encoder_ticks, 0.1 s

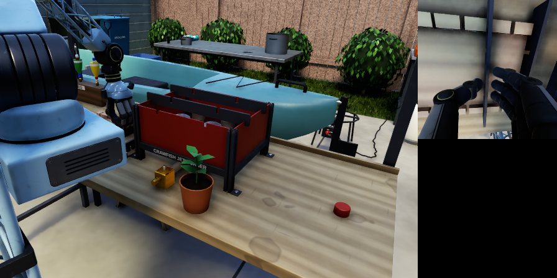R joints -83 55 -44 110 48 41 87, 468 439 71, 2 -12 -99, 24 -96 12, 16, tips 0 -21 176, 30 19 178, 0 19 178, -30 19 178. Torso joints 668. Base. Camera -96 -614 544, 65 63 -42, 71 -71 3
1103,2669,1548,3299,2595,2513,3041,16,0,-21,176,30,19,178,0,19,178,-30,19,178,668,0,0,2048

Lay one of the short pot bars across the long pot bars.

1112,2680,1562,3298,2605,2499,3035,9,0,-17,176,30,15,178,0,15,178,-30,14,178,668,0,0,2048
